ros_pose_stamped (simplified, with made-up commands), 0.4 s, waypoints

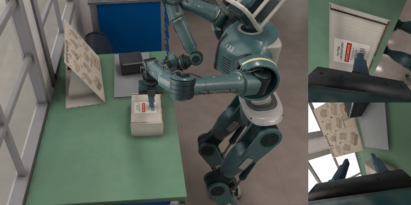R 417 -137 982, 92 -8 -39, -39 1 -92, 65. L 447 49 943, 2 -1 -100, -100 1 -2, 0. Base. Camera 462 1377 2044, -2 -77 -64, -100 5 -3
right_pose: {position: {x: 0.4167, y: -0.1368, z: 0.9821}, orientation: {x: -0.572, y: 0.608, z: -0.410, w: 0.367}}
right_gripper: {position: 0.0654}
left_pose: {position: {x: 0.4470, y: 0.0493, z: 0.9429}, orientation: {x: -0.704, y: 0.710, z: -0.009, w: 0.005}}
left_gripper: {position: 0.0000}
base: {forward: 0.0000, left: 0.0000, turn_left: 0.000}

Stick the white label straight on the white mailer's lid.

right_pose: {position: {x: 0.4165, y: -0.1368, z: 0.9822}, orientation: {x: -0.572, y: 0.609, z: -0.410, w: 0.367}}
left_pose: {position: {x: 0.4356, y: 0.0497, z: 0.9284}, orientation: {x: -0.704, y: 0.710, z: -0.010, w: 0.004}}
base: {forward: 0.0000, left: -0.0001, turn_left: 0.000}
